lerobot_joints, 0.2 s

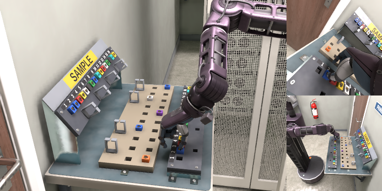R joints 100 8 -118 104 54 -67 108, 490 66 47, -1 1 -100, 100 3 -1, 19, tips 11 17 104, 13 61 106, 5 36 62, -8 34 56, -18 33 50. Torso joints 656. Base. Camera 380 789 597, 22 -85 -47, -97 -23 -5
{"j1.pos": 100.2, "j2.pos": 8.4, "j3.pos": -118.5, "j4.pos": 103.7, "j5.pos": 54.1, "j6.pos": -66.9, "j7.pos": 108.0, "grip.pos": 23, "thumb_x.pos": 11.5, "thumb_y.pos": 17.1, "thumb_z.pos": 103.8, "index_x.pos": 12.7, "index_y.pos": 60.5, "index_z.pos": 105.8, "middle_x.pos": 5.1, "middle_y.pos": 36.5, "middle_z.pos": 62.2, "ring_x.pos": -8.1, "ring_y.pos": 34.1, "ring_z.pos": 55.6, "little_x.pos": -17.6, "little_y.pos": 33.0, "little_z.pos": 49.6, "t1.pos": 656.4, "forward.pos": 0.0, "left.pos": 0.0, "turn_left.pos": 0.0}

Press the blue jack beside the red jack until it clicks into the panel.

{"j1.pos": 99.4, "j2.pos": 8.2, "j3.pos": -119.3, "j4.pos": 103.7, "j5.pos": 52.4, "j6.pos": -67.3, "j7.pos": 109.1, "grip.pos": 20, "thumb_x.pos": 12.7, "thumb_y.pos": 19.9, "thumb_z.pos": 104.8, "index_x.pos": 12.6, "index_y.pos": 60.2, "index_z.pos": 105.8, "middle_x.pos": 4.8, "middle_y.pos": 36.4, "middle_z.pos": 61.9, "ring_x.pos": -8.2, "ring_y.pos": 34.3, "ring_z.pos": 55.5, "little_x.pos": -17.4, "little_y.pos": 33.0, "little_z.pos": 49.7, "t1.pos": 655.2, "forward.pos": 0.1, "left.pos": 0.2, "turn_left.pos": 0.0}
